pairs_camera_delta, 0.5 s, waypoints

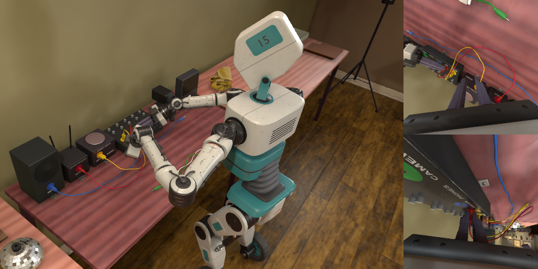R -346 -19 1755, -84 54 -3, 41 60 -68, 10. L -323 67 1513, -41 26 88, -21 91 -37, 26. Base. Camera 1180, 11 -78 -61

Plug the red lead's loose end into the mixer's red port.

R: position x=+0 y=-1 z=-1 rotation rx=-0.1 ry=-0.3 rz=+0.4 grip=+16 | L: position x=+1 y=+0 z=+0 | base forward=+0 left=+0 turn_left=+0.0
